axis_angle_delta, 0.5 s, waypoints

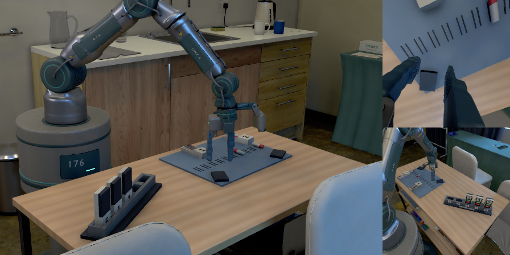R 500 395 58, 4 7 -100, 48 87 8, 55. Base. Camera 1773 -577 697, -80 51 -32, 53 84 2

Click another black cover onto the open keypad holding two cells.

position: 4.5 -3.5 -1.4; rotation: 0.04 -0.04 1.00 7.5
base: 0.0 0.0 0.0
